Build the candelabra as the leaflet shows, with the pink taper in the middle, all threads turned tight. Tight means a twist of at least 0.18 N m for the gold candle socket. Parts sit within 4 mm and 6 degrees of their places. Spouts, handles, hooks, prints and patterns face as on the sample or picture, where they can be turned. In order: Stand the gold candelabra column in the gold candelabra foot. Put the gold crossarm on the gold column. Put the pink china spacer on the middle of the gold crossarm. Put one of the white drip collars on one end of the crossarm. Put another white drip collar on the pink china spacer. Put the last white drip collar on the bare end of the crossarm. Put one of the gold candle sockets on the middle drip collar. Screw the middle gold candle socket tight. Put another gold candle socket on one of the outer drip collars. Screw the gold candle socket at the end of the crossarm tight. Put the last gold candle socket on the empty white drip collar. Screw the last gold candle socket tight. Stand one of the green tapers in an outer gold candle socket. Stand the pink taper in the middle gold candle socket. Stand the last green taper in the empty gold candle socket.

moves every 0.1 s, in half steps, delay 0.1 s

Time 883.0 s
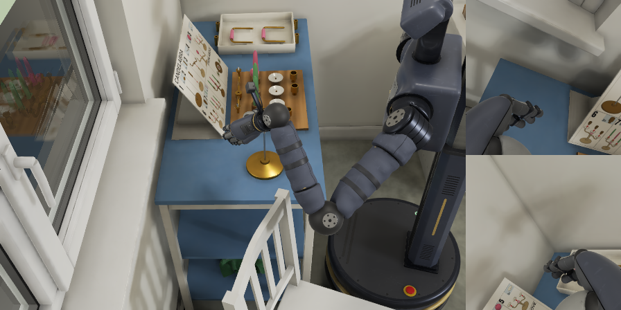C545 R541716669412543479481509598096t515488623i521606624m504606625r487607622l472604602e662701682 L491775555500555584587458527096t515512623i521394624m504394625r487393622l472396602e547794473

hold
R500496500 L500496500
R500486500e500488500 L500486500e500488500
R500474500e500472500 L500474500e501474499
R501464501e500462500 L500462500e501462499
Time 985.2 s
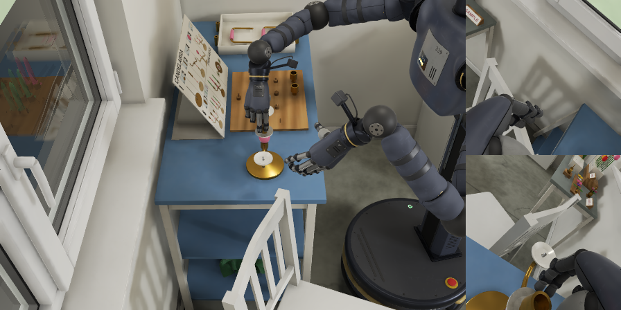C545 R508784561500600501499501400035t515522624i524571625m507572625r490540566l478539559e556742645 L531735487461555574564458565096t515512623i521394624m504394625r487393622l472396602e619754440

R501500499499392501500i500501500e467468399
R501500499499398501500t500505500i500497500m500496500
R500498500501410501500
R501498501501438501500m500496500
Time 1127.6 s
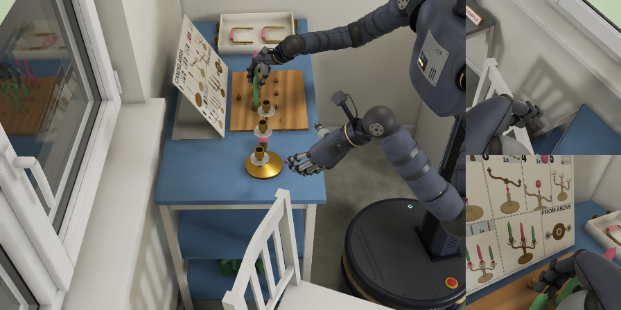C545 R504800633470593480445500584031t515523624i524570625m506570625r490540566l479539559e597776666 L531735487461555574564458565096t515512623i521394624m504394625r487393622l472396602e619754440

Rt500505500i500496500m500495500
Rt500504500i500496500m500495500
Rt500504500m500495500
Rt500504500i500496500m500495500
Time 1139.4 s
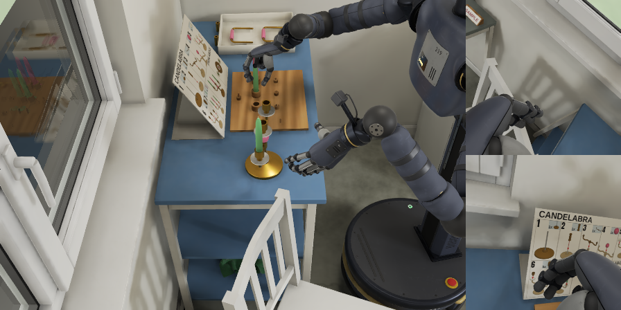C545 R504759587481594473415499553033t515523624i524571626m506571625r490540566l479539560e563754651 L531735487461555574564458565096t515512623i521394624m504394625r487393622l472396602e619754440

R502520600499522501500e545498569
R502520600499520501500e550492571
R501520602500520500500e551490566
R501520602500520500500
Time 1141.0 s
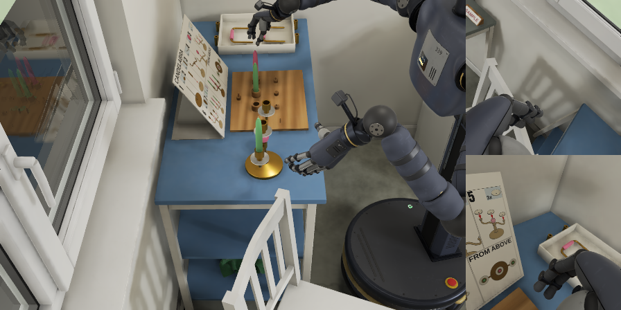C545 R505779671467594486461500592033t515523624i524571626m506571625r490540566l479539560e602740692 L531735487461555574564458565096t515512623i521394624m504394625r487393622l472396602e619754440

R500522500501502501500
hold
R501500499
hold
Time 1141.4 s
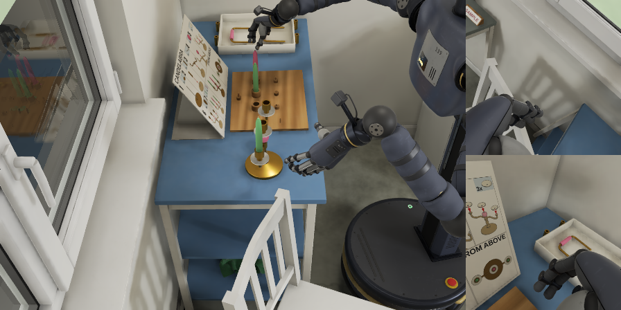C545 R504784673466593487464499593033t515523624i524571626m506571625r490540566l479539560e603742692 L531735487461555574564458565096t515512623i521394624m504394625r487393622l472396602e619754440

R501504499
R500516497499500499500
R500530497
R501540499
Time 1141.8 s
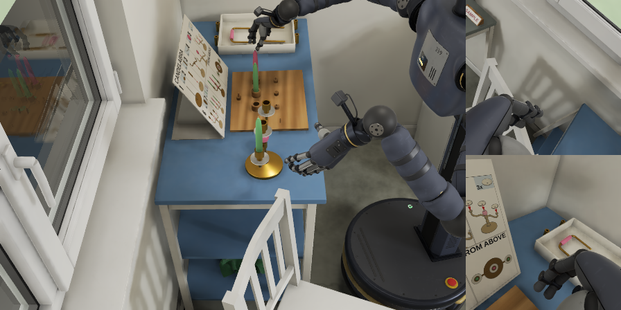C545 R505786672467593487464500593033t515523624i524571626m506571625r490540566l479539560e603743691 L531735487461555574564458565096t515512623i521394624m504394625r487393622l472396602e619754440

R501544501
R500544500
R500544500
R500540500
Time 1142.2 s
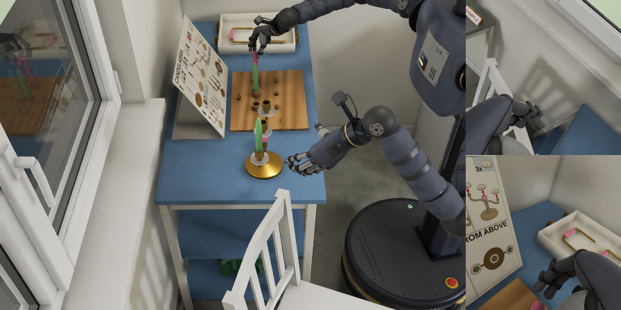C545 R505795672467593487464500593033t515523624i524571626m506571625r490540566l479539560e603747690 L531735487461555574564458565096t515512623i521394624m504394625r487393622l472396602e619754440

R500532500t500504500i499495500m500496500
R501518499t500505500i499494500m500495500
R501508499i500494500
Rt500504500i500494500m500495500
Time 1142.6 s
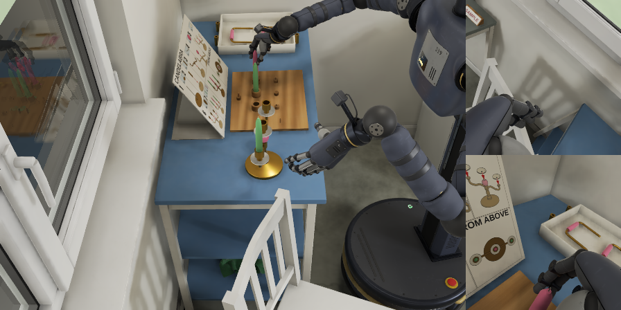C545 R505802672467593487463500593026t515526624i524567626m506568625r490540566l479539560e603750689 L531735487461555574564458565096t515512623i521394624m504394625r487393622l472396602e619754440

Rt500504500i500494500m500495500
Rt500504500i500494500m500495500
Rt500504500i500494500m500495500
Rt500499500i500494500m500495500
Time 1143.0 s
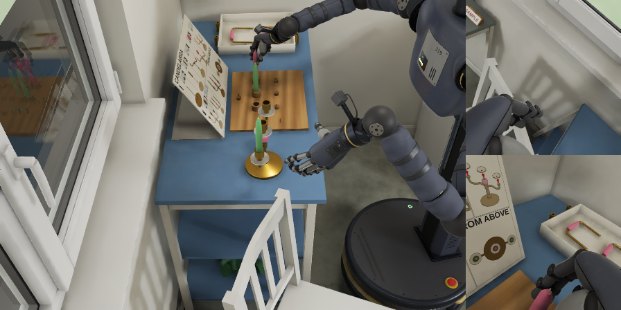C545 R505802672467593487464500593015t515530624i524560626m506562625r490540566l479539560e603750689 L531735487461555574564458565096t515512623i521394624m504394625r487393622l472396602e619754440

Rt500502499i500497499m500499499
Rt501509497i499497498m500498498r500500499l500501499
Rt502516496i499496498m500497498r500500497l501500497
Rt502514496m500496498l501500497
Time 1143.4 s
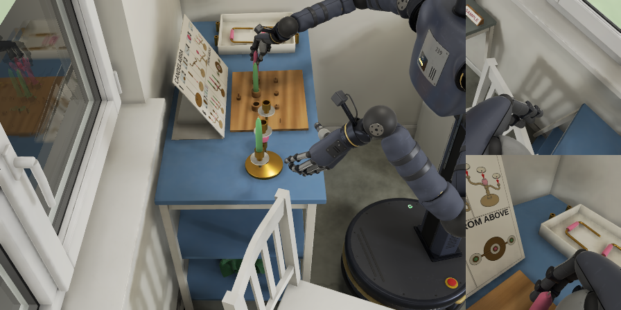C545 R505802672467593487464500593013t515530624i524557626m506560625r490540566l479539560e603750689 L531735487461555574564458565096t515512623i521394624m504394625r487393622l472396602e619754440

Rt501512497i499494498m500495498r500500497l501501497
R501496501i498493497r500500497l501500497
R501480501l500500498e498482509
R500460500m499494498r500500497l500500498
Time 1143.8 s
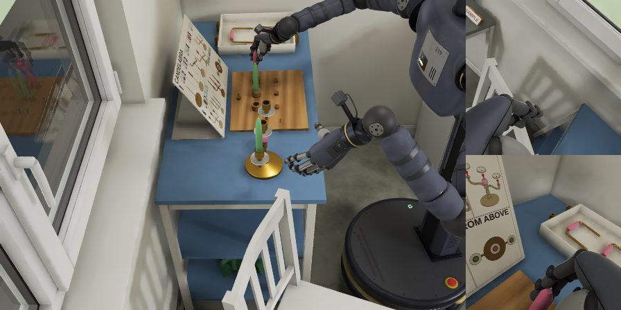C545 R505802672467593487464500593012t515532624i524558626m507560625r490540562l479540556e603750689 L531735487461555574564458565096t515512623i521394624m504394625r487393622l472396602e619754440

R500440500500494500500
R500426500500490500500r500501497l500501498
R500410500501486499500
R500400497501482499500
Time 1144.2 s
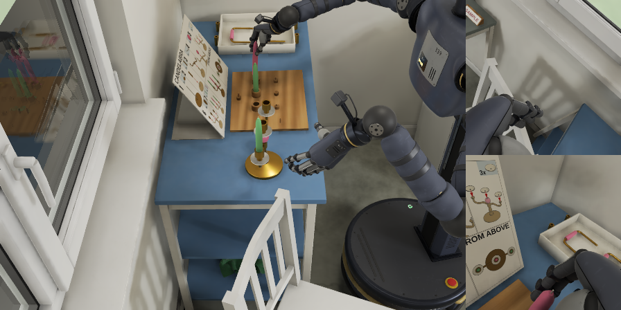C545 R505790672467593486460500592011t515532624i524557625m506560625r490540559l479540553e603743692 L531735487461555574564458565096t515512623i521394624m504394625r487393622l472396602e619754440

R499398486501478499500t502512496r500501498l500501499
R500404470501478499500
R500416449501478499500
R501430429499478499500r499502499l500501499
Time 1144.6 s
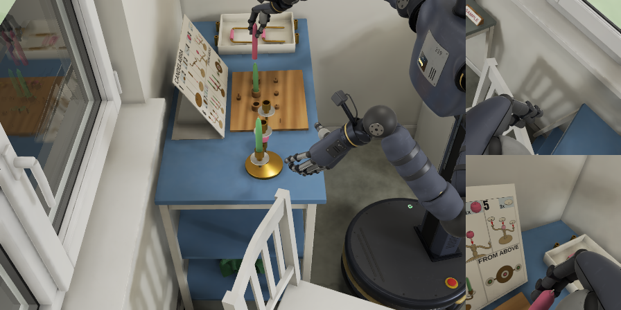C545 R505769669471594483447499585011t515532624i524558625m506560625r490541556l478541552e603734695 L531735487461555574564458565096t515512623i521394624m504394625r487393622l472396602e619754440

R502444416500480497500t501513497i499493498
R500454409501480499500t501513496m500494497
R500458406500480500500
R501460405500480500500
